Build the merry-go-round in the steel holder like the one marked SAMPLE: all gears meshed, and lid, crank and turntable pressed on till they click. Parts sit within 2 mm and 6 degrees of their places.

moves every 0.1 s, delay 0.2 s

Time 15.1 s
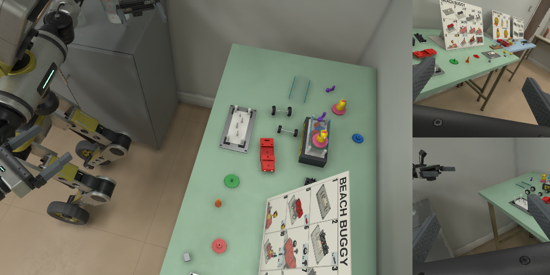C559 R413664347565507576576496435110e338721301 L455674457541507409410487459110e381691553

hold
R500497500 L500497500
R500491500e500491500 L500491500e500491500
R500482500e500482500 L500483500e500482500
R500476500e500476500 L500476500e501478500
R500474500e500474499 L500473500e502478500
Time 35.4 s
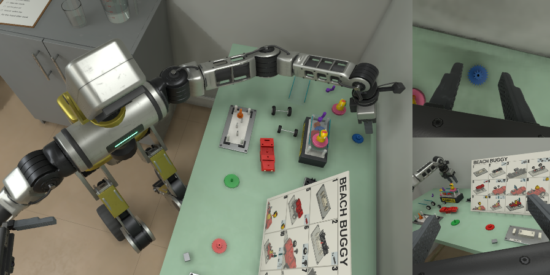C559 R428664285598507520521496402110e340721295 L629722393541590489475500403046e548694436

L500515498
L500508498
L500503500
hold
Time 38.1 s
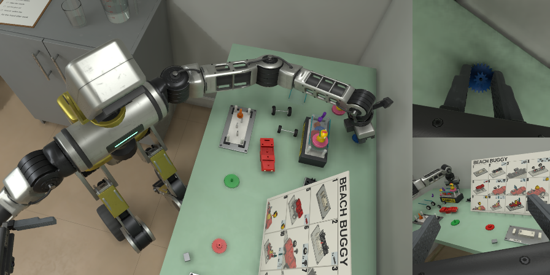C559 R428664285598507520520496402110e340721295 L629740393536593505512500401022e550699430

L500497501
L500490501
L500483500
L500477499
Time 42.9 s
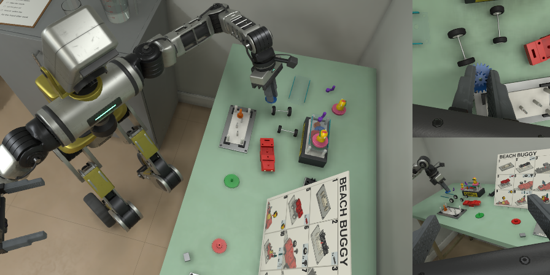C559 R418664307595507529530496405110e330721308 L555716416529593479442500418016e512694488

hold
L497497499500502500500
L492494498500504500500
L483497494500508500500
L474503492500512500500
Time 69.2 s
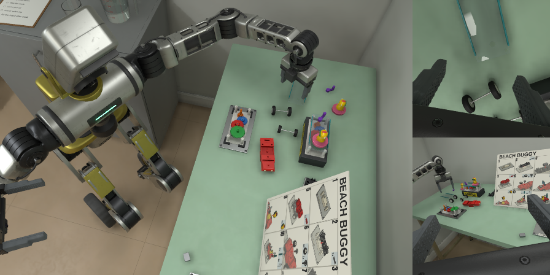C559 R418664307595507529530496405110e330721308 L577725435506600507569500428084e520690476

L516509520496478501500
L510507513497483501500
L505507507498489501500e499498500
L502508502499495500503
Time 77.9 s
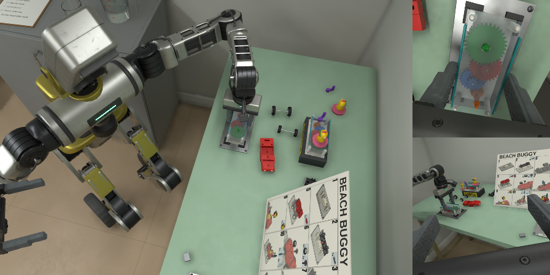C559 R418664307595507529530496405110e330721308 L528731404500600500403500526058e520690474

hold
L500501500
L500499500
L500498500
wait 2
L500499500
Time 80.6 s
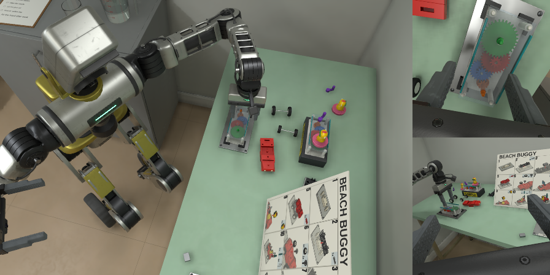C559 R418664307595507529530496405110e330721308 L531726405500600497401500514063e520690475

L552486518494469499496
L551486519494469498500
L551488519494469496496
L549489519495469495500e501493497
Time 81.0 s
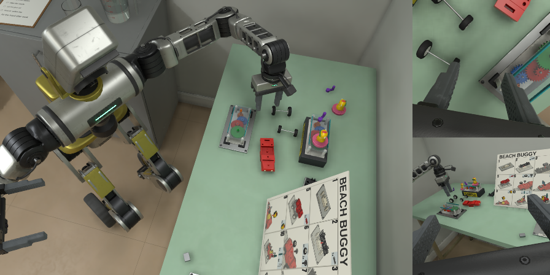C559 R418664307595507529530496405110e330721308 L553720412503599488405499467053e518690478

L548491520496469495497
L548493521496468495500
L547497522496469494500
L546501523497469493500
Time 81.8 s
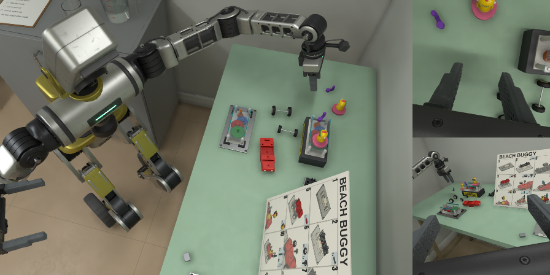C559 R418664307595507529530496405110e330721308 L594715432529595490470499405046e521687473

L532524521500474494500
L524525516501478495500
L516524510501483495500
L508520505501490497500
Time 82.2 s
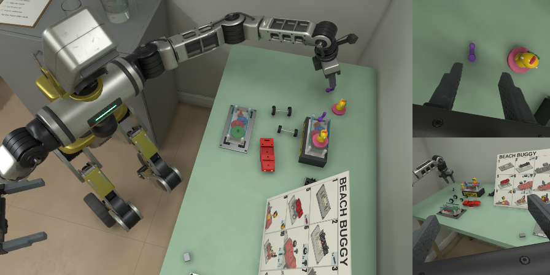C559 R418664307595507529530496405110e330721308 L608722441537593503508500400046e524688467

L503515502501495499500
L501508500
L500504499
hold
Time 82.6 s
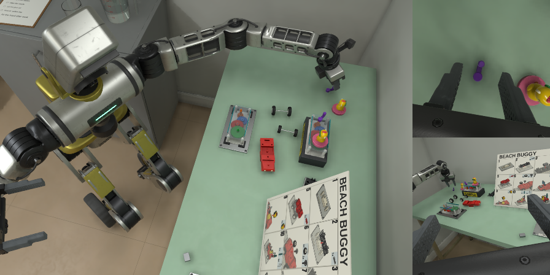C559 R418664307595507529530496405110e330721308 L614731445540591512530500405046e525691464

hold
hold
L500506501500501499489
L500511501500503499480
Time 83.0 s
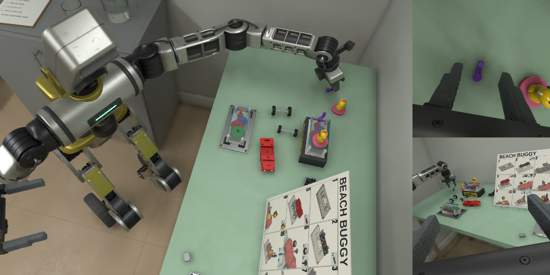C559 R418664307595507529530496405110e330721308 L614733445540591513530500405046e525691464

L500515501500503500500
L500515500
L500513500500501500500
L500509500
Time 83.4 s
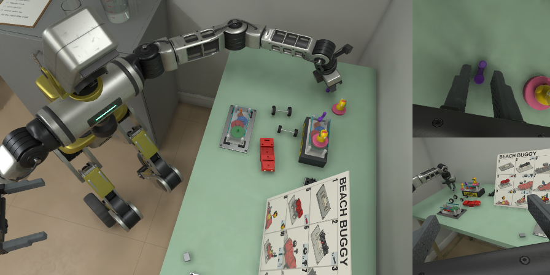C559 R418664307595507530530496405110e330721308 L614736445541590512527500404026e524693466

L500504500
L500501500500500500503
L500500500500500500474
hold
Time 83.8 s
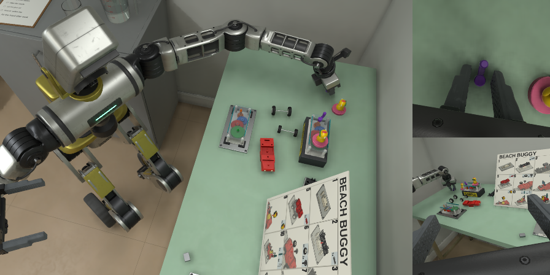C559 R418664307595507529530496405110e330721308 L614741445542590511526500404028e524694466

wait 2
L500499500
L500494500
L500487500
L500480500
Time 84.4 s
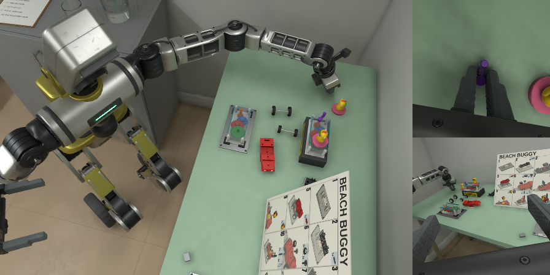C559 R418664307595507529530496405110e330721308 L614741445541590511526500404013e524694466

L500477500
L499484500
hold
hold
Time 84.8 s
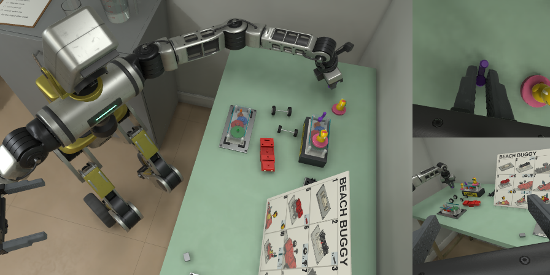C559 R418664307595507529530496405110e330721308 L614733445542590511526500404013e524692465

hold
hold
L498492499
L493484497
L480478493
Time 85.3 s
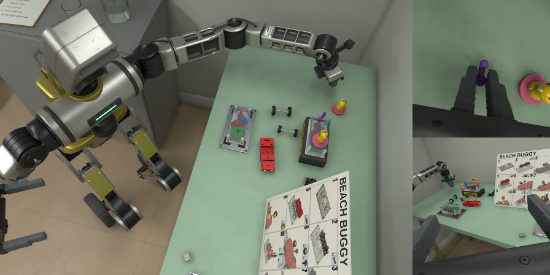C559 R418664307595507529530496405110e330721308 L614732445541590511526500404013e524691465

L467477489
L456480486e487496527
L450484483
L447489482
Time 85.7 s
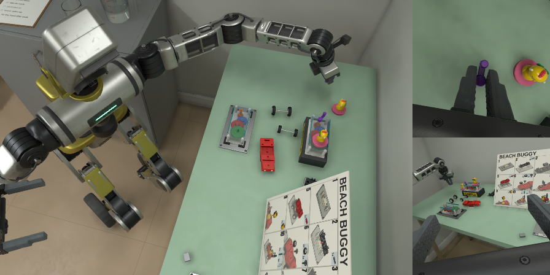C559 R418664307595507530530496405110e330721308 L606723442542590511526500404013e522690471

L447492481
L446493481
L446494481
L446496482
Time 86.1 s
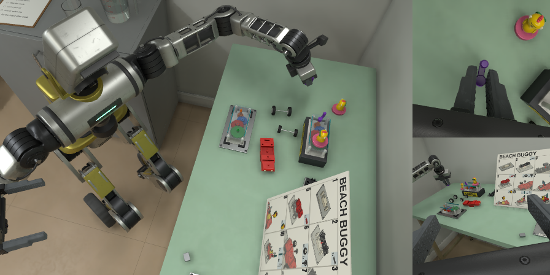C559 R418664307595507530530496405110e330721308 L584718434542590511526500404013e517691481

L446499482
L445500481
L446502481
L448506481
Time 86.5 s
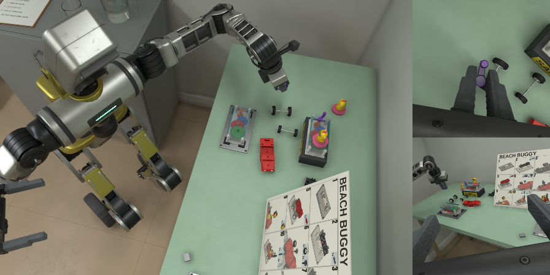C559 R418664307595507530530496405110e330721308 L561715426542590511526500404013e515691484

L451511483
L460516486e505495492
L472521490e504498494
L485520494e502501499
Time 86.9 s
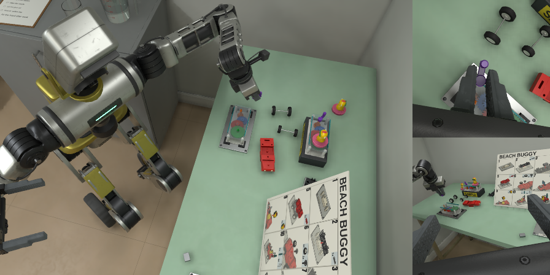C559 R418664307595507530530496405110e330721308 L539718418543590511526500404013e517690481

L495516498
L499509500
L500504500
L500501500
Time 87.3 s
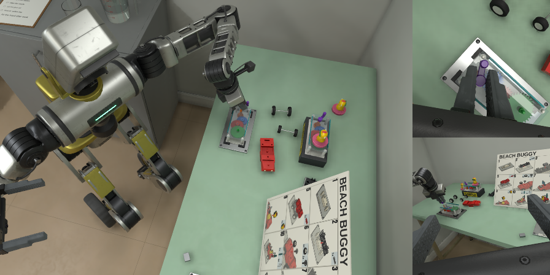C559 R418664307595507529530496405110e330721308 L531725416542590511526500404013e517690480

hold
hold
L500501499
L500503499
L500505499
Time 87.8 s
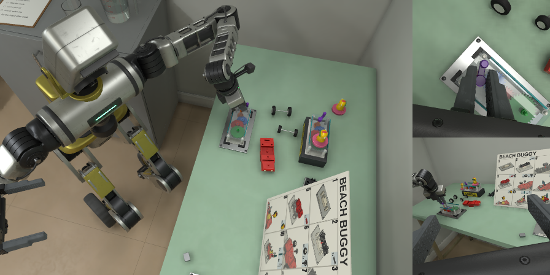C559 R418664307595507529530496405110e330721308 L531726416541590511526500404013e517690480

L500505500
L500503500
hold
hold
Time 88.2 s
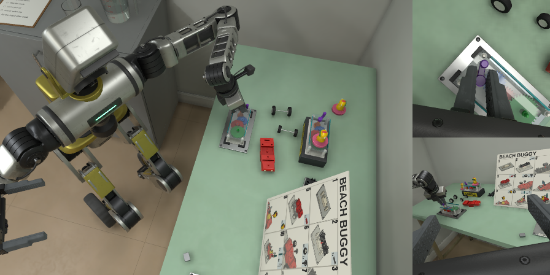C559 R418664307595507529530496405110e330721308 L531728415541590511526500404013e517691480

L499501500
L499502500
L500503500
L500503500
L500503500
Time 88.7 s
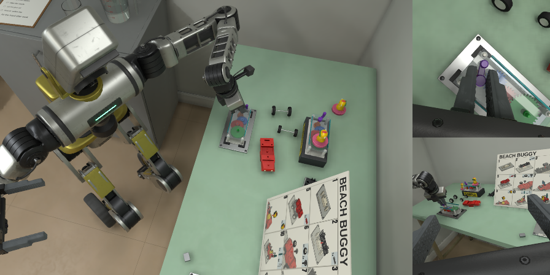C559 R418664307595507529530496405110e330721308 L531729415542590511526500404013e517691480

L500503500
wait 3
L500501500
L500499500
L500498500
L500497500
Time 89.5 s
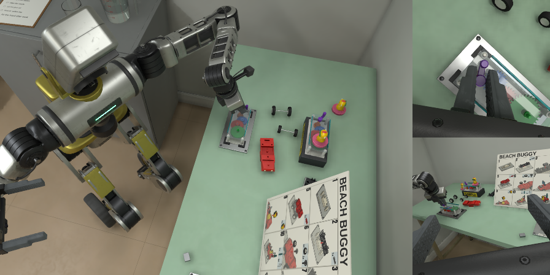C559 R418664307595507529530496405110e330721308 L531729415542590511526500404013e517691480

hold
hold
hold
L500501500
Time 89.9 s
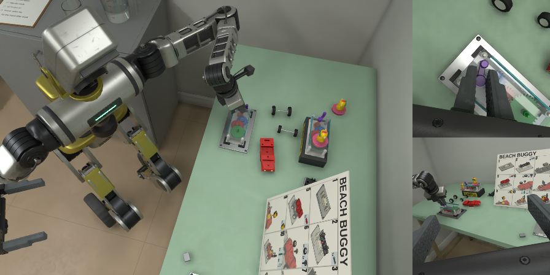C559 R418664307595507529530496405110e330721308 L531729415541590511526500404013e517691480

L500502500
L500502500
L500502500500500500515
L500501500500500500507
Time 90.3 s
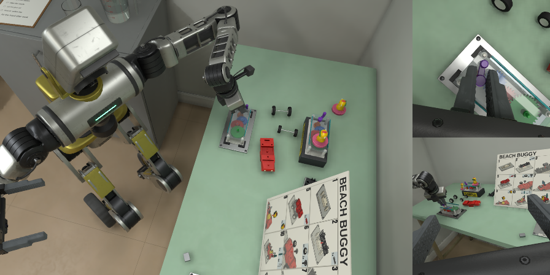C559 R418664307595507529530496405110e330721308 L531729415542590511526500404013e517691480

L500499500
L500493500
L500487500
L500483500
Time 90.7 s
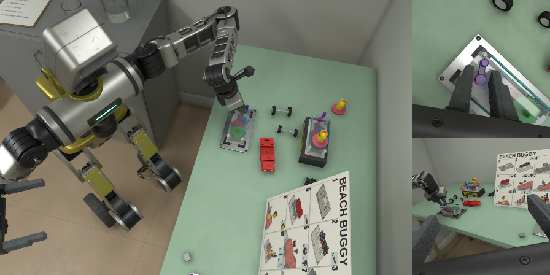C559 R418664307595507529530496405110e330721308 L531729415541590511526500404020e517691480

L502481500
L509478501500502500500
L519476502500504500516
L534478503500507499500
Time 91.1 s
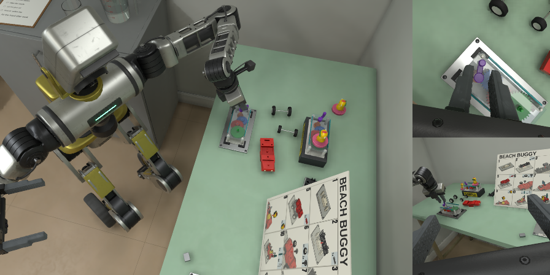C559 R418664307595507529530496405110e330721308 L531724415541590511526500403020e518689479

L546483503500509499523
L552489504500509499500
L554493505500509499512
L555495505500509498500
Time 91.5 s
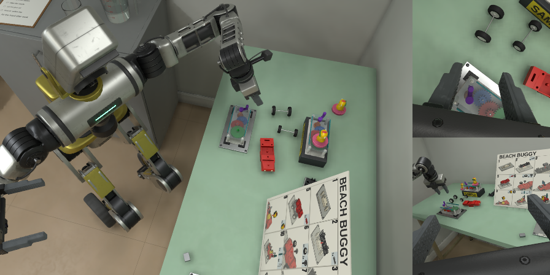C559 R418664307595507529530496405110e330721308 L545713417543590507517500401048e517689480

L555497504500509498511
L555499504500509498500e504495492
L555500504500509498505
L555501504500509498500
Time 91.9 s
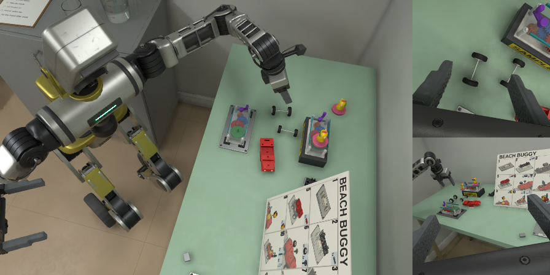C559 R418664307595507529530496405110e330721308 L568711419544590501504500400071e518689479

L555504504500509499500
L555505504500509498500
L554507504500508498500
L550510504500508498500
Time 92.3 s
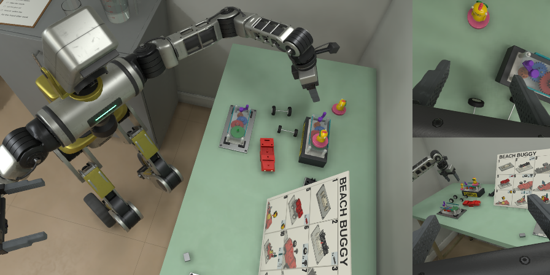C559 R418664307595507529530496405110e330721308 L591711421544589496491500400076e521687473

L545513503500508498500
L536517502500506498500
L526521501500504499500
L515520501500502499500
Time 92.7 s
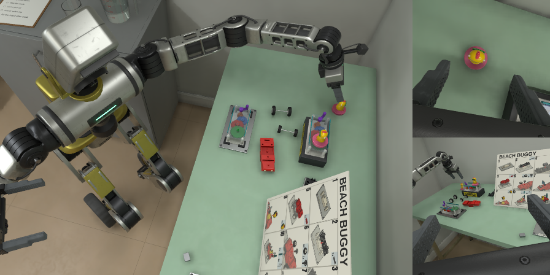C559 R418664307595507529530496405110e330721308 L613715423545589490479500402076e526686459

L507516500
L502510499
L500505499
hold
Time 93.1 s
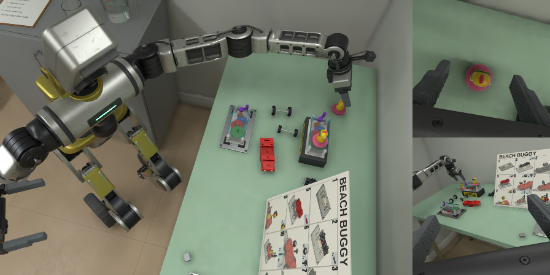C559 R418664307595507529530496405110e330721308 L620723424545588488475500403076e528688452

hold
L500507499500500500494
L499515498500500500488
L498523498
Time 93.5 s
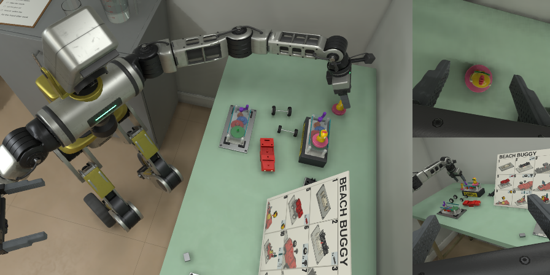C559 R418664307595507529530496405110e330721308 L620724423545588488475500403076e528689452

L498527498500500500496
L499526499
L500521500
L500515500
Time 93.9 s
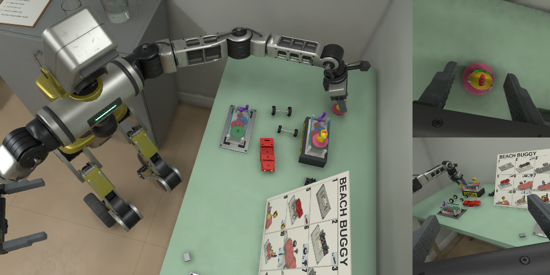C559 R418664307595507530530496405110e330721308 L619733423545588488475500403060e527692455

L500510499
L500505500
L500502500500501500503
L500500500
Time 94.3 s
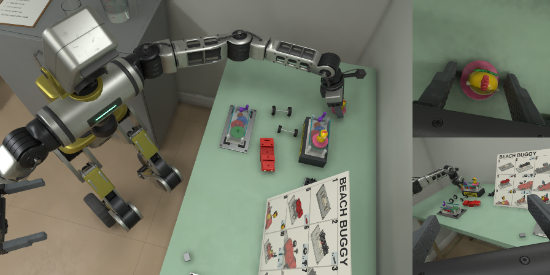C559 R418664307595507529530496405110e330721308 L619740422545588488475500403060e527695455

L500500500500500500460
L500500500500500500460
L500500500500500500460
L500500500500500500490
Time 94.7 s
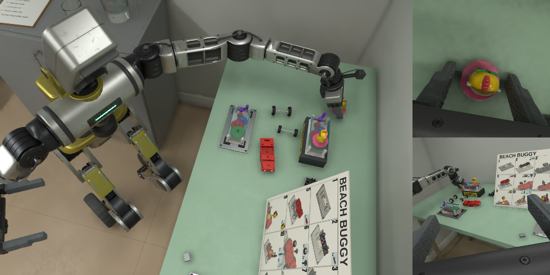C559 R418664307595507529530496405110e330721308 L619741422545588488474500403051e527695455

L500499500500500500490
L500494500500500500490
L500487500
L500480500
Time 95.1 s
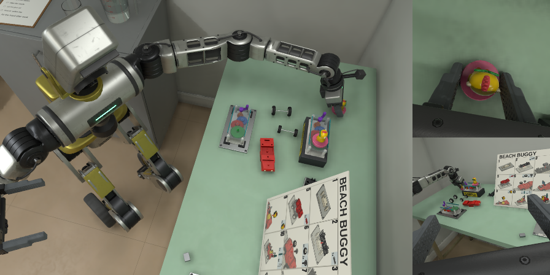C559 R418664307595507529530496405110e330721308 L619740423545588488474500403047e527695455

L500477500
L500484500
hold
hold
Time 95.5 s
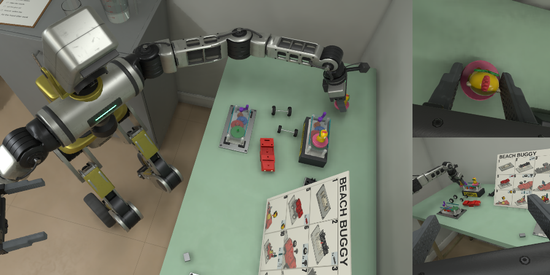C559 R418664307595507529530496405110e330721308 L619732422545588488474500403047e527693455

hold
L500500500
hold
L498496500
L495489500
L487481499500499500500
L475474497
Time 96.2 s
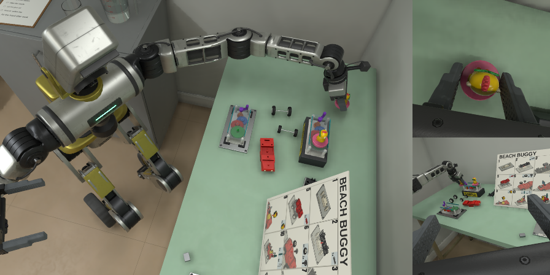C559 R418664307595507529530496405110e330721308 L619731422545588488474500403047e527692455

L463472495500499500500
L455474494
L451479492500499501500e488496529
L449483489
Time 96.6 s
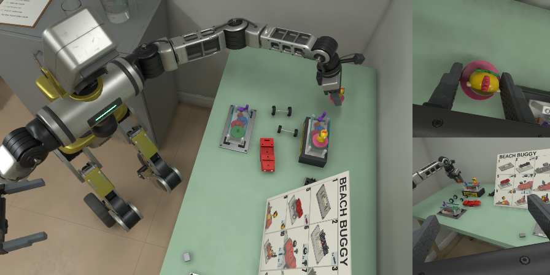C559 R418664307595507530530496405110e330721308 L609721421546588489476500403047e524690465

L447487487500499501500
L447492486500498501500
L447495485
L447498484500499501500
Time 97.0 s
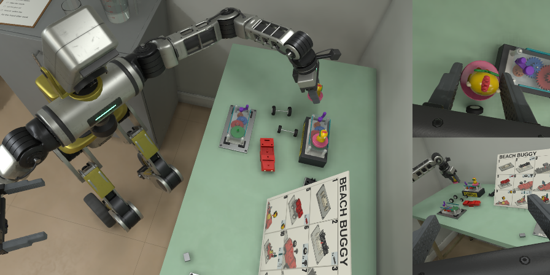C559 R418664307595507530530496405110e330721308 L590714417546588489477500403047e520689476

L447501483500499501500
L447503481
L447507480500499501500
L448509480e504493491
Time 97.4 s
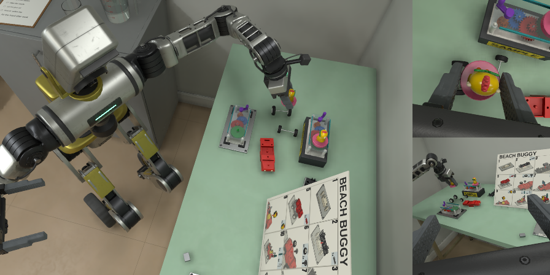C559 R418664307595507530530496405110e330721308 L565712410547588490479500402047e518690479

L450512480500499501500
L452514481
L458517484
L467519487
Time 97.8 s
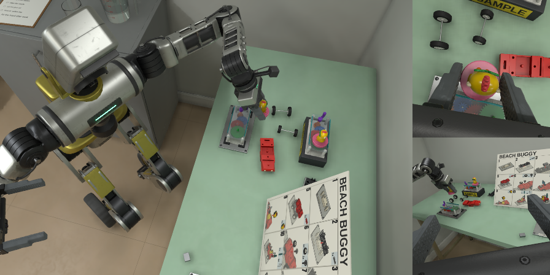C559 R418664307595507530530496405110e330721308 L543716401547588491481500402047e519688476

L478519491500500501500
L489516495
L497511499
L500506500
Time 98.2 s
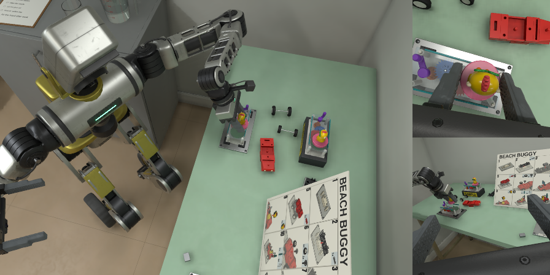C559 R418664307595507529530496405110e330721308 L529723396546588491481500402047e522687469

hold
hold
hold
L500501499
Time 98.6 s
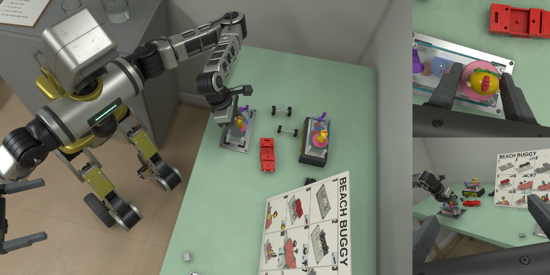C559 R418664307595507529530496405110e330721308 L528727395546588491481500402047e523688469

L499502499
L499503499
L500503500
hold
L500501500
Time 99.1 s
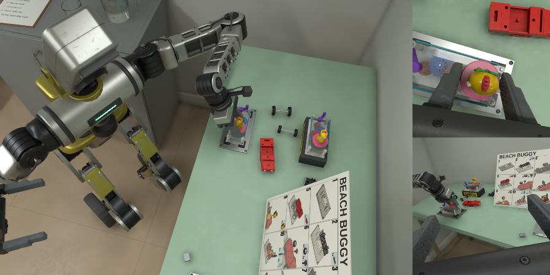C559 R418664307595507529530496405110e330721308 L528727395546588491481500402047e523688469

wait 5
L499501500
L499502500
L500502500
hold
